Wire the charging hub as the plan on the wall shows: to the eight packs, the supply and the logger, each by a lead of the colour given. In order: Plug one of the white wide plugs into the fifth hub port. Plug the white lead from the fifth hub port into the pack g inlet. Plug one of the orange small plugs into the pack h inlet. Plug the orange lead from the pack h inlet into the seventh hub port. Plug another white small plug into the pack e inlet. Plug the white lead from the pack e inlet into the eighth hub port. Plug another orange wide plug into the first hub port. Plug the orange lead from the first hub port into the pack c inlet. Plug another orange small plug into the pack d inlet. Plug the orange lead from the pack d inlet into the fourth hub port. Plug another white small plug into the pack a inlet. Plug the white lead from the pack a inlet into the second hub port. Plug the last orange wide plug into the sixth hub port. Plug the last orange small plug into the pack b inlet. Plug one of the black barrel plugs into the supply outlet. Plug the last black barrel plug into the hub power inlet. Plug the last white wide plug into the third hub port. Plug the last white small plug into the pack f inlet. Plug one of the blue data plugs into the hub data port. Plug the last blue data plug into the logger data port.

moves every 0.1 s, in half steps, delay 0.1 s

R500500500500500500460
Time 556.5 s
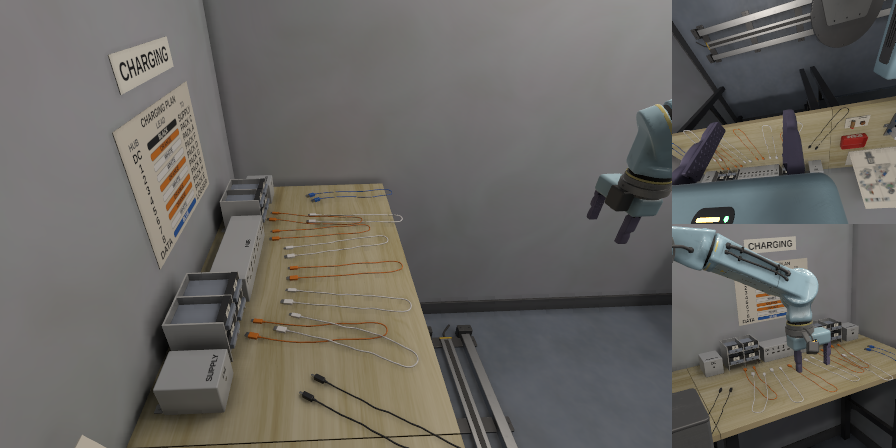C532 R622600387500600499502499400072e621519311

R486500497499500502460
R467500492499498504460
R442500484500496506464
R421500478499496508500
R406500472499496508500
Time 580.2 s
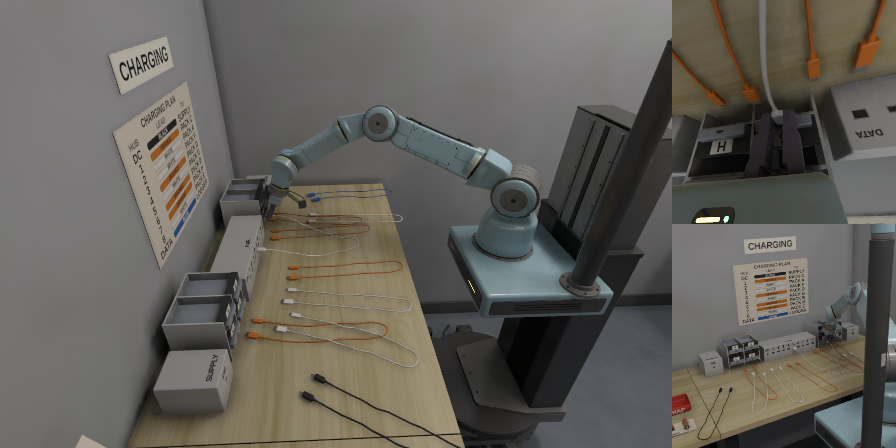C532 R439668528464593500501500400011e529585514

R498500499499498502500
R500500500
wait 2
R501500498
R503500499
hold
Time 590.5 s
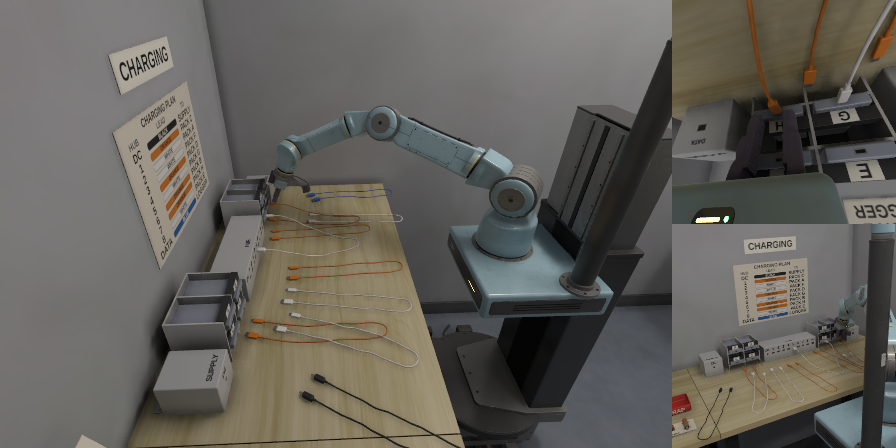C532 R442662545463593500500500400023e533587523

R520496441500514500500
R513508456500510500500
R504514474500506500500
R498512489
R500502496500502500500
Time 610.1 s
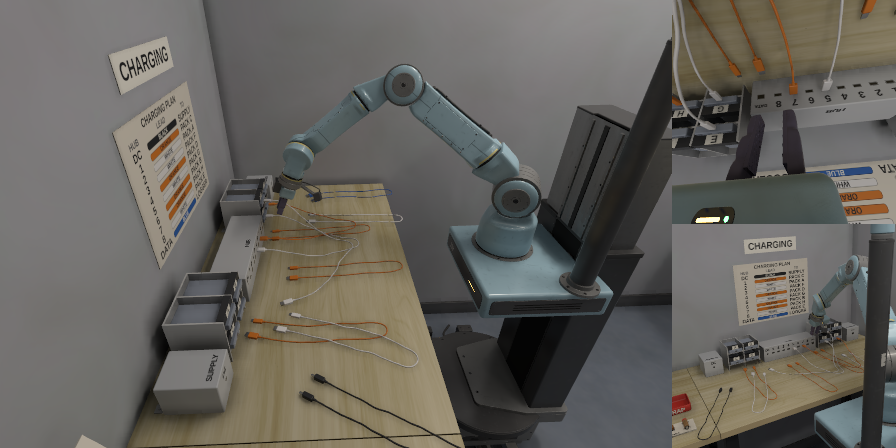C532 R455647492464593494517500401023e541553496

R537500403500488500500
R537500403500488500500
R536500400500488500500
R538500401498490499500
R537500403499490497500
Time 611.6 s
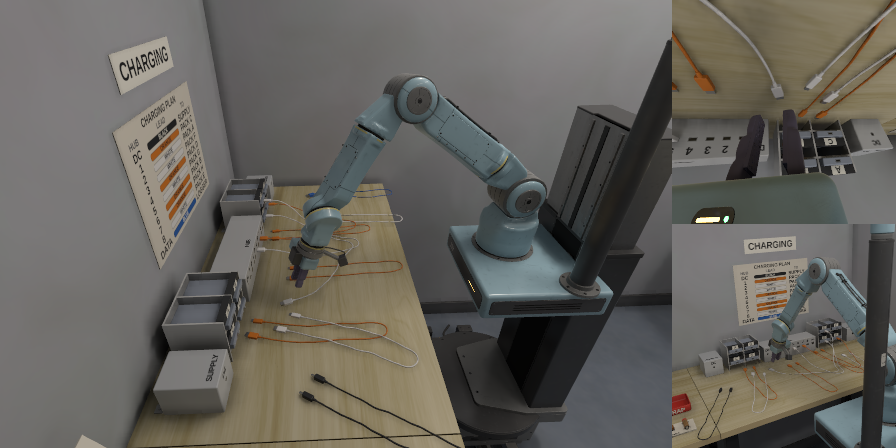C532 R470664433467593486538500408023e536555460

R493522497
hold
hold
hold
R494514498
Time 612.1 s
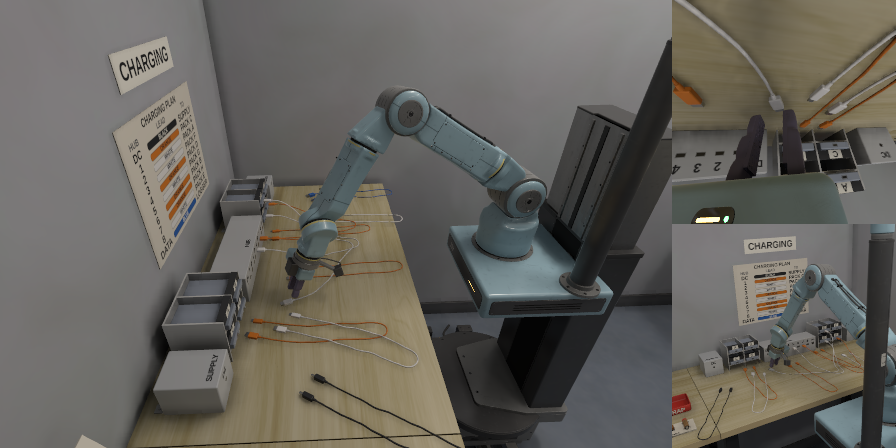C532 R468670432466593486538500408023e533559459

R489528496
R488532493
R490526494
R492516499
R496508505
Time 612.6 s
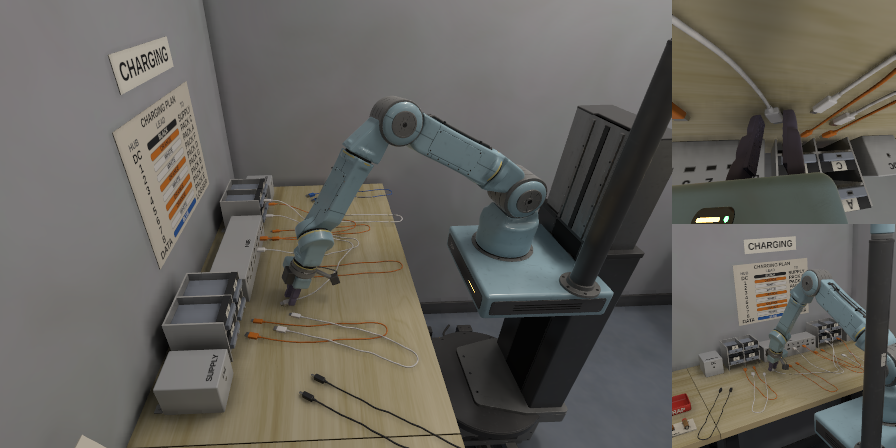C532 R465677431466593486538500408023e529565457

R499500504
hold
R500500500500500500477
hold
hold
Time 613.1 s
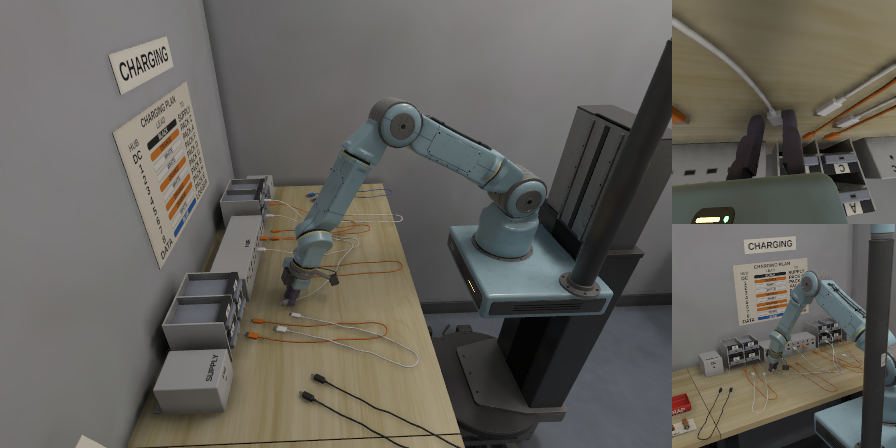C532 R465677432466593486538500408020e529566457

hold
hold
hold
hold
hold
R507480503
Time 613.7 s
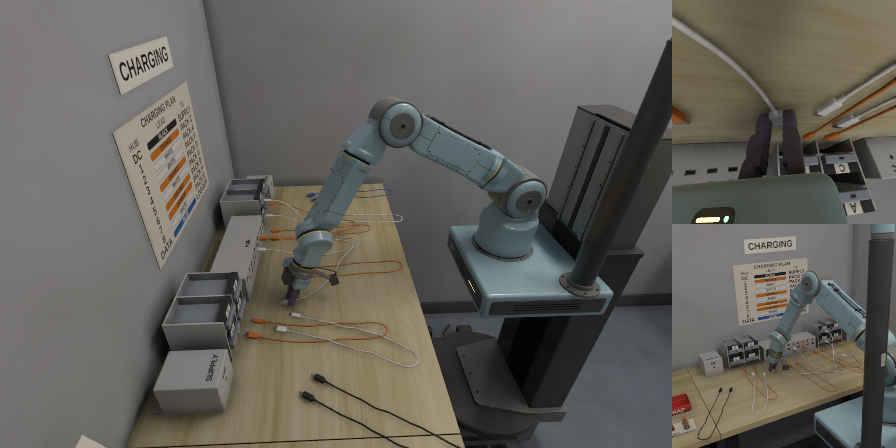C532 R465677432466593486538500408014e529566458

R515458506
R522436509
R524430516
R514438537500504500500
R498458561500508500500
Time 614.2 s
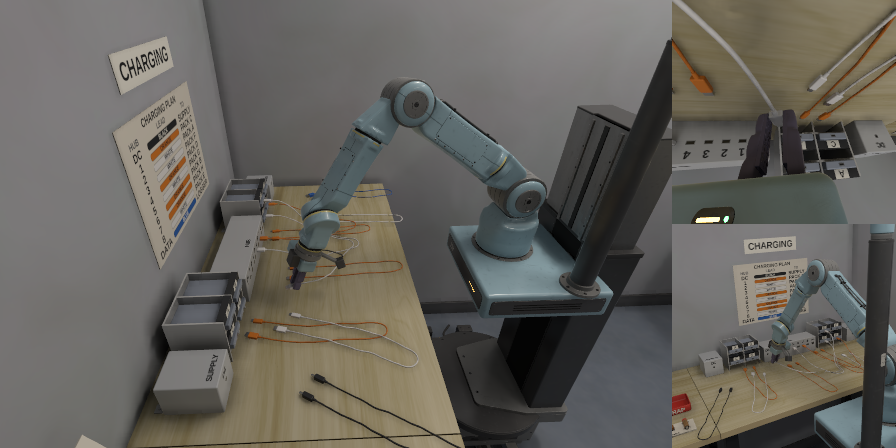C532 R470661436466593487537500407014e537553462

R479478582500512500500
R471492594500516500500
R466500600500518500500
R465502598500516500500e490516565
R465500602500516500500e490518565
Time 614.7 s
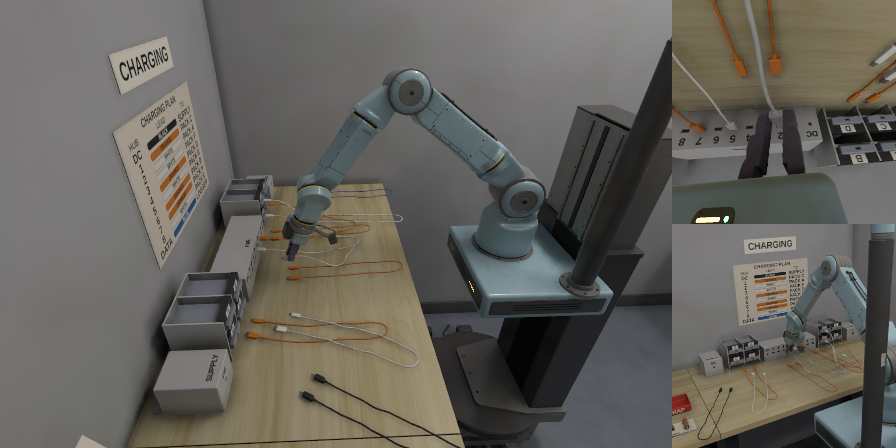C532 R462658461464593492523500403014e537554478

R466502600500516500500
R465500596500516500500
R467500597500516500500
R467500597500516500500
R472500585502514501500
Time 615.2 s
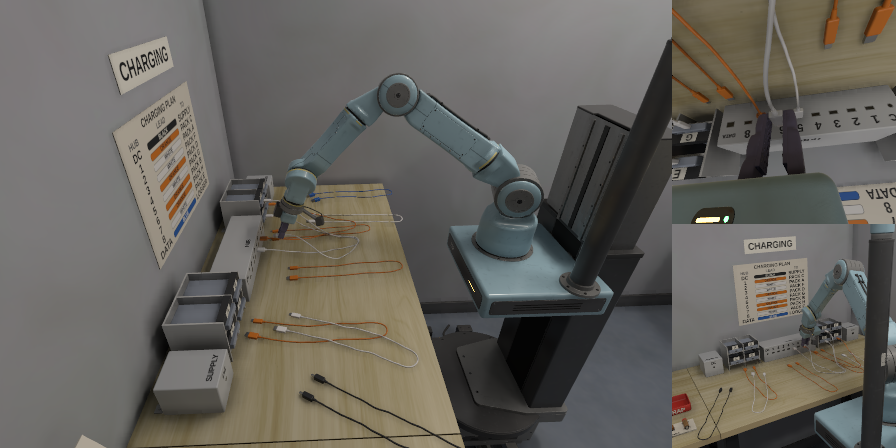C532 R454658486464593496510500400014e535558490

R475508561502510501500
R478514541499508502500
R479522522
R482526508
R483528500
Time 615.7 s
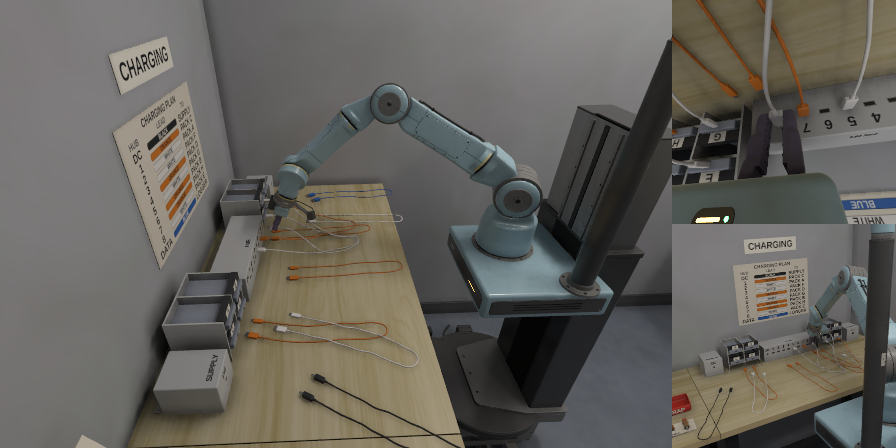C532 R447663499463593499503500400014e531567497

R485524499
R491516501
hold
hold
hold
hold
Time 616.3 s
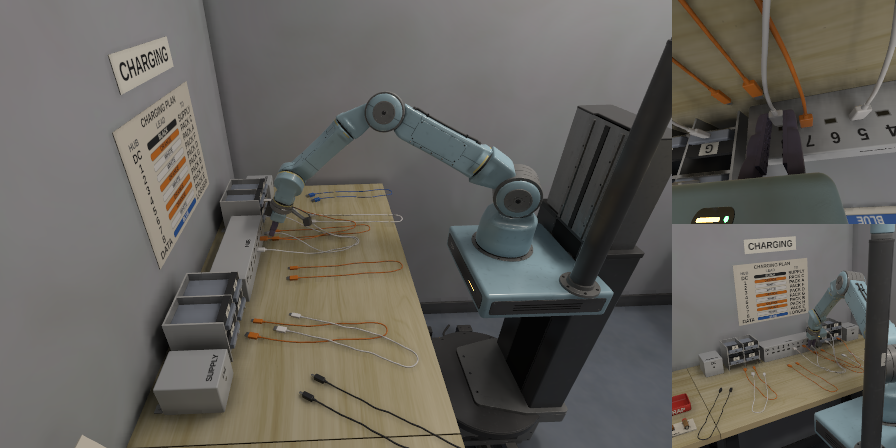C532 R445667498463593499503500400014e529571497

R496498499501500498500
R492498499501502498500
R489500500
R491500501
R492500499
R490500498
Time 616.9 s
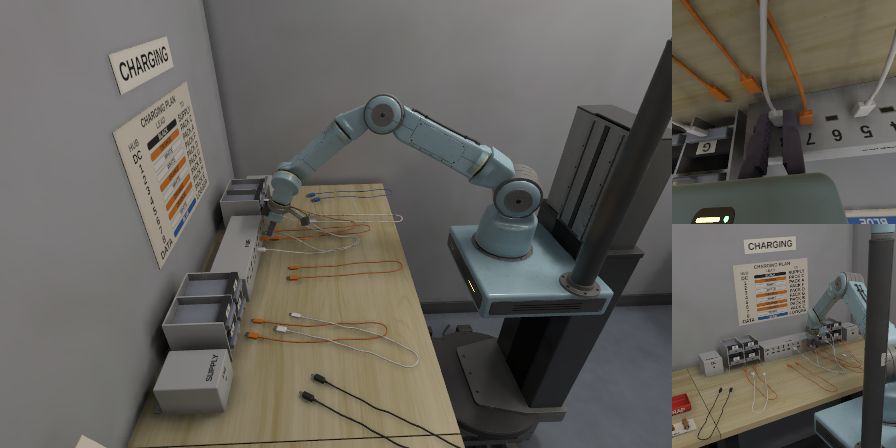C532 R443666498464593500502500400014e528572496

R489500500
R487500499
R485500499
R485500499
R485500499
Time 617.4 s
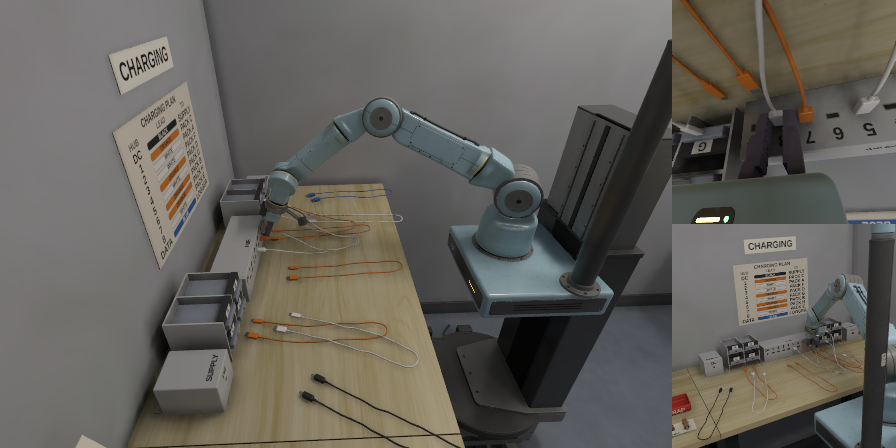C532 R441666498465594500501500400014e527574496

R483500500501498503500
R487500499
R487500499
R485500499
R483500500
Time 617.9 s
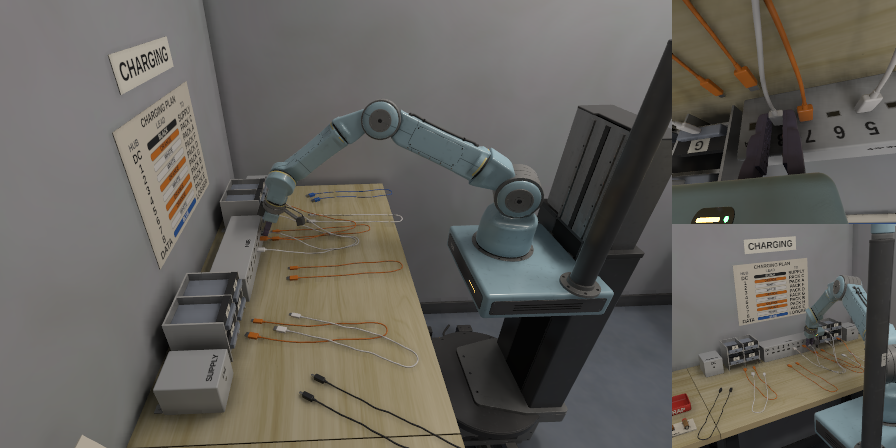C532 R440666498465594500501501400014e526575495

R498502499500500500500
R498502499499500502500
hold
hold
hold
hold
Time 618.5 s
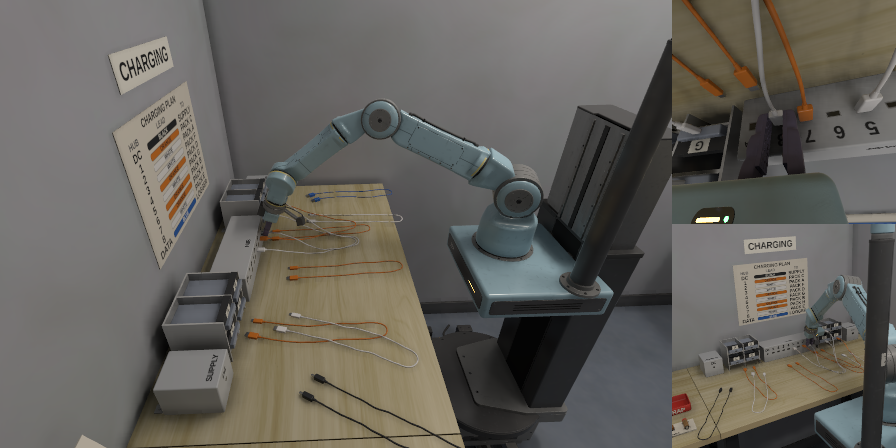C532 R440666498465594500501500400014e526575496

R498500499501498503500
hold
hold
R501500498
R503500499
hold
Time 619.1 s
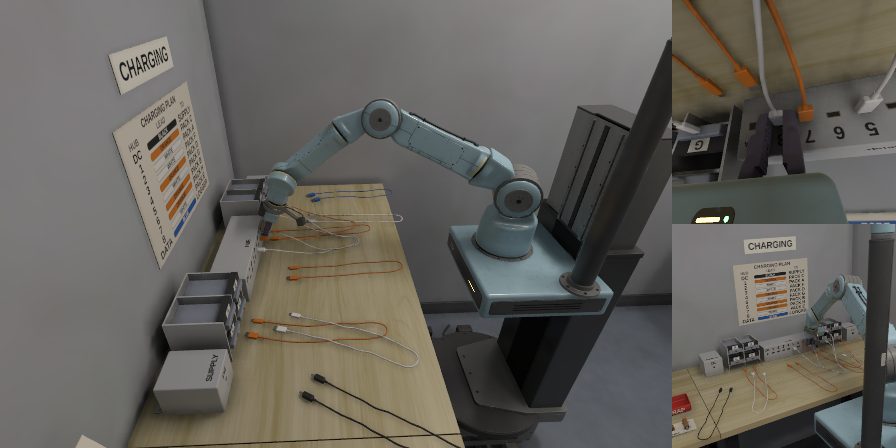C532 R440666498464593500502501400014e526574495

R503500499498500499500
hold
hold
R503500499500500500510
R503500497500500500504
hold
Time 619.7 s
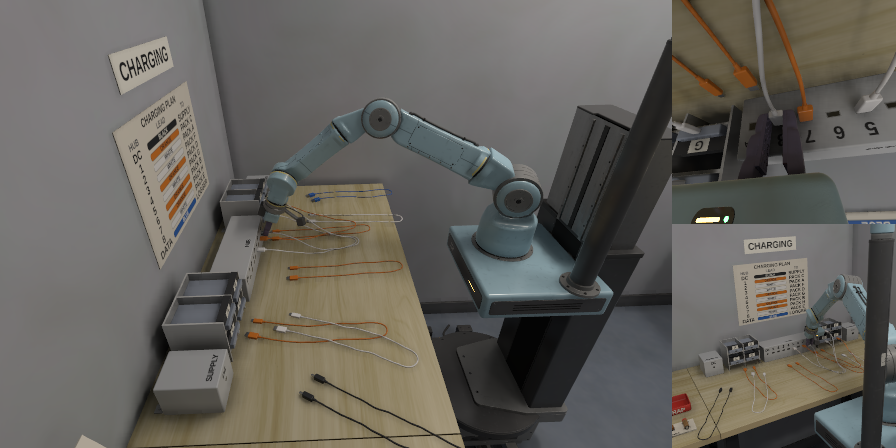C532 R440666498464593500502501400021e527574496

hold
hold
hold
hold
R507480498
R515464493500500500504
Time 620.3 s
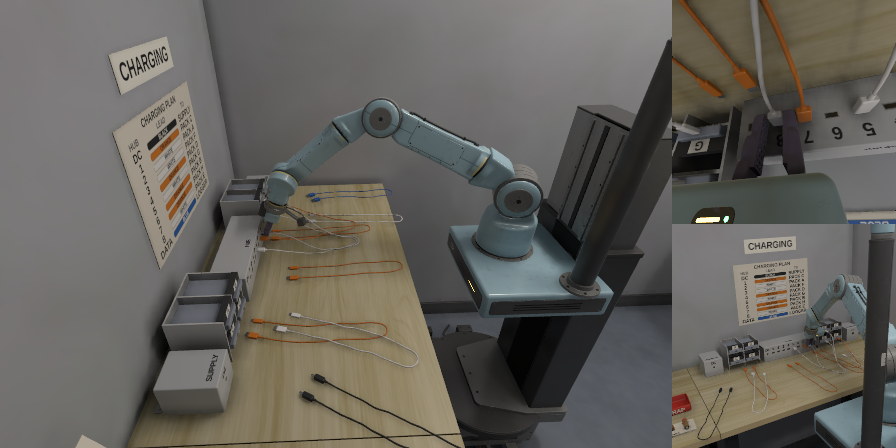C532 R441666498464593500502500400018e527574496

R516468470500502500500
R511484438500504500500
R510492412500506500500
R511496399500508500500
R509500392500510500500
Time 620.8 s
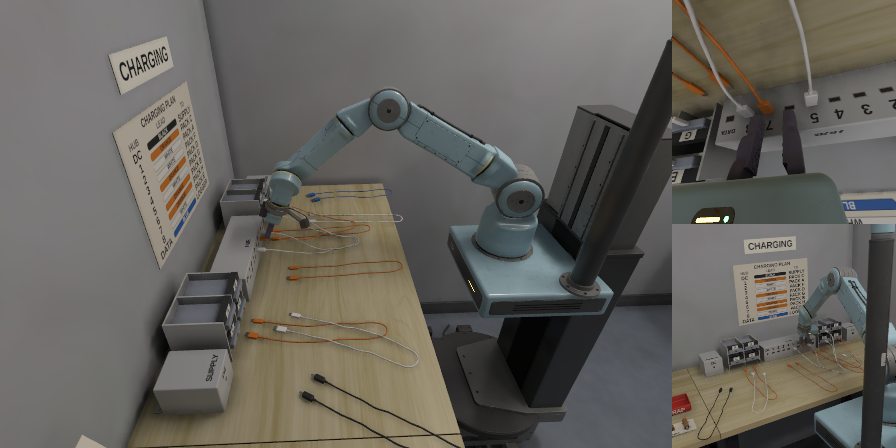C532 R444660483464593501498500400022e529566487

R508500394500510500500
R510500395500508500500
R510502390500508500500
R509500392500508500500
R510500395500508500500
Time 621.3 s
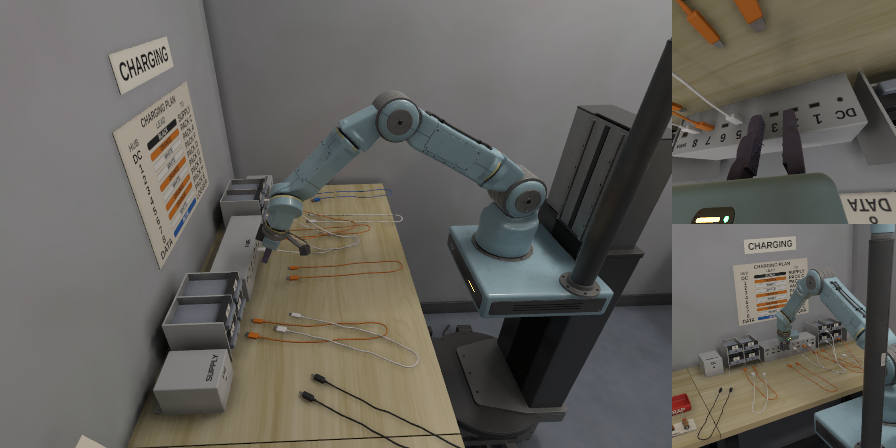C532 R447660454464593504489501401022e530564462

R510500395500508500500
R510502390500508500500
R510500395500508500500
R510500397500508500500
R511500393500508500500
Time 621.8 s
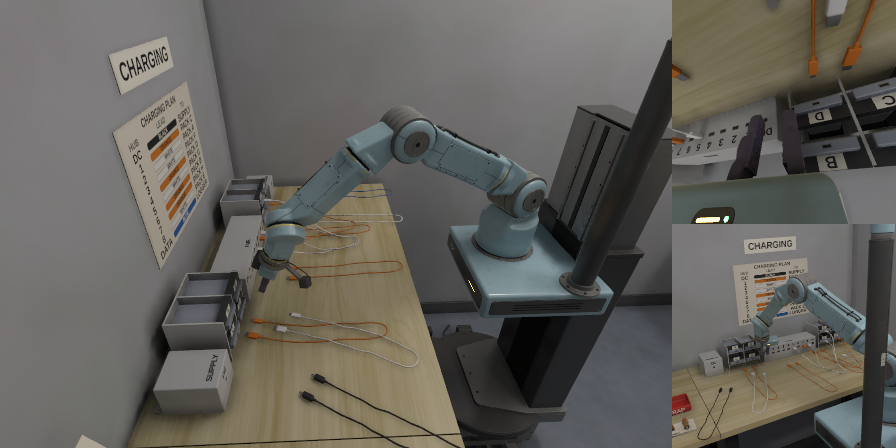C532 R449660425464593507482501402022e533567440

R508504394500508500500
R500518416500506500500
R494536438500506500500
R488544470
R486540491
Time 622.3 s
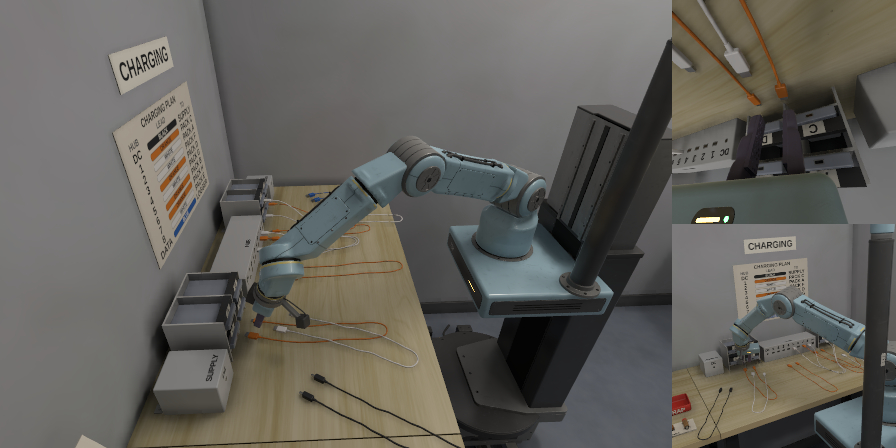C532 R450665402465593510475501403022e535578424

R489524502
hold
hold
hold
R494516500
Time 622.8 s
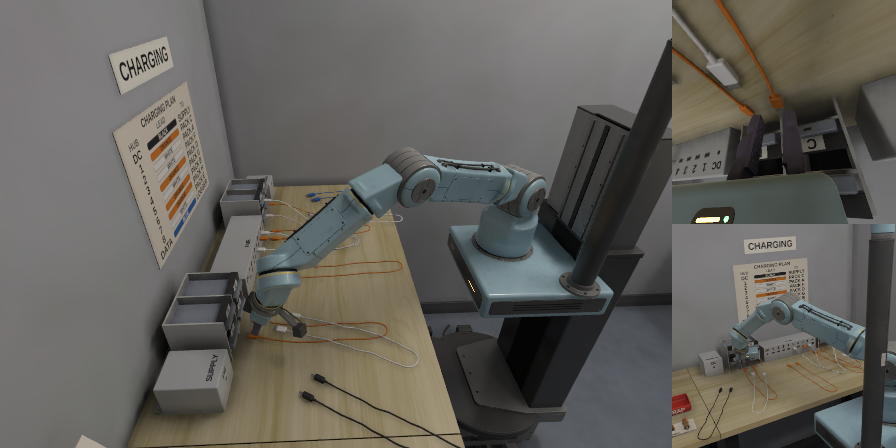C532 R448669402465593510475501403022e533583423

R489530502
R486536503
R488528504
R494518504
R498506506
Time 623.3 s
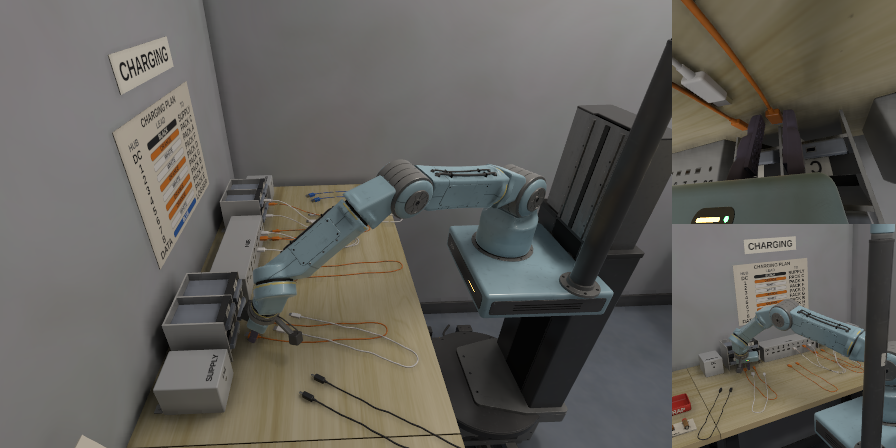C532 R445676403465593510475501403022e530590423

hold
hold
hold
R500500500500500500478
hold
hold
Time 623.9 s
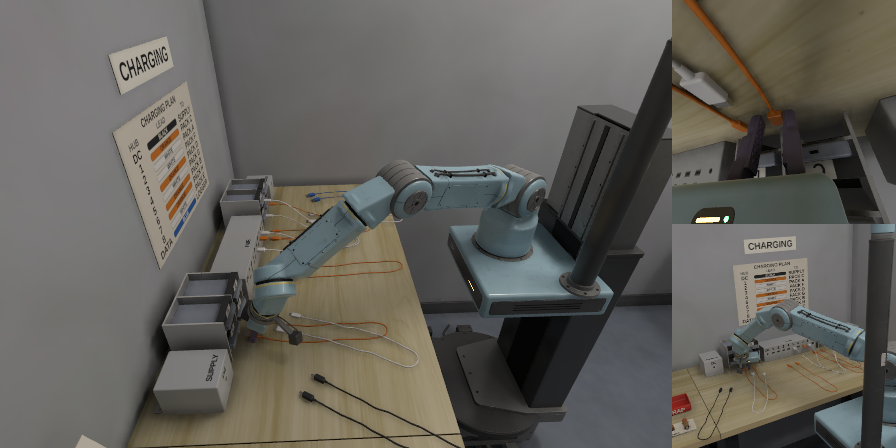C532 R445677403465593510475501403022e530590423

hold
hold
hold
hold
hold
R510478497
